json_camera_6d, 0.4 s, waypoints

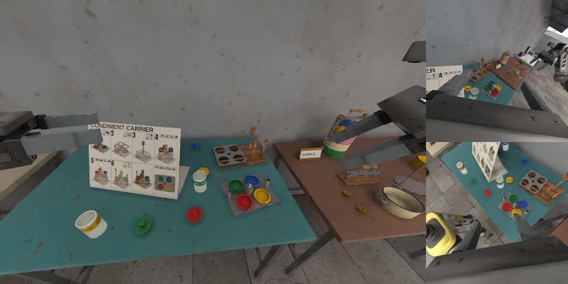R 250 12 270, -55 49 68, 42 -54 73, 70. L -216 -28 252, 78 -20 59, 62 33 -71, 110. Base. Camera 560, 0 -80 -60
{"right": {"position": [0.250, 0.012, 0.270], "rotation": [-0.722, -0.686, -0.095, 0.419, -0.542, 0.728], "gripper": 0.070}, "left": {"position": [-0.216, -0.028, 0.252], "rotation": [0.053, -0.925, -0.377, 0.619, 0.326, -0.714], "gripper": 0.110}, "base": [0.000, 0.000, 0.000]}

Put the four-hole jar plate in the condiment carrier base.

{"right": {"position": [0.251, 0.012, 0.269], "rotation": [-0.722, -0.685, -0.096, 0.419, -0.543, 0.728], "gripper": 0.070}, "left": {"position": [-0.216, -0.027, 0.251], "rotation": [0.052, -0.924, -0.378, 0.619, 0.327, -0.714], "gripper": 0.110}, "base": [0.092, -0.005, -0.101]}
